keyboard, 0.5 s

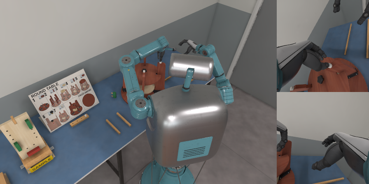R 340 836 1324, -59 74 31, -14 -47 87, 81, tips 15 -2 124, 21 95 126, 4 94 125. L 177 875 1260, 1 100 0, 4 0 -100, 19, tips 15 -30 124, 22 -64 125, 4 -64 125. Base. Camera 1216, 1 70 72, 100 -2 0

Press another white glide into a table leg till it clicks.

R> x1 L> a3 r19 s1
